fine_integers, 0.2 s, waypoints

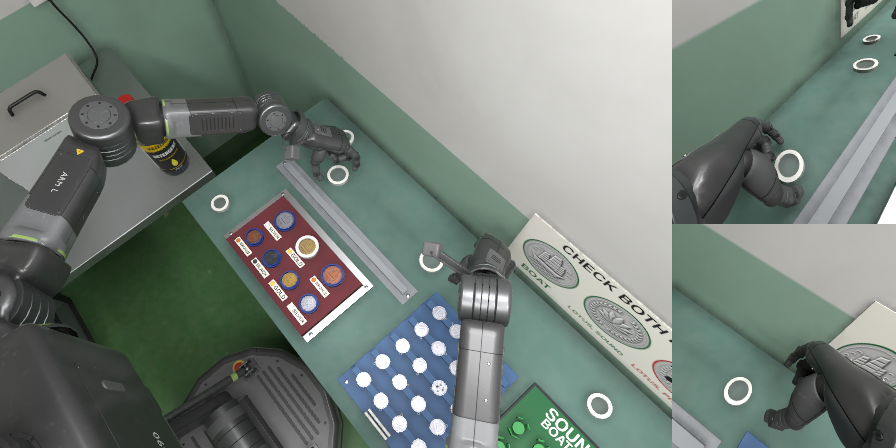R 644 -113 82, -4 24 -97, 99 16 0, 48, tips 15 4 124, 15 90 124, 6 43 74, -10 40 66, -21 39 59. L 610 241 20, -10 -22 -97, -90 43 0, 46, tips 15 -5 123, 15 -87 123, 6 -43 74, -10 -40 66, -21 -39 59. Base. Camera 337 -203 911, 19 35 -92, 76 -64 -9
64447,-11284,8206,-19080,-22456,-2364,4761,1526,403,12397,1508,8988,12420,601,4339,7431,-980,4013,6565,-2147,3893,5943,61043,24066,2002,15647,-24731,1949,4574,1546,-464,12323,1481,-8726,12347,621,-4349,7419,-968,-3988,6583,-2137,-3948,5927,0,0,0

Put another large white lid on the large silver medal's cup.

64430,-11266,8196,-19076,-22457,-2359,4762,1518,395,12348,1512,8983,12423,603,4343,7369,-981,4007,6568,-2122,3889,5937,61061,24078,254,15642,-24723,1937,4030,1531,-863,11676,1481,-8426,11547,622,-4366,7384,-971,-3979,6582,-2160,-3904,5967,1,-2,0
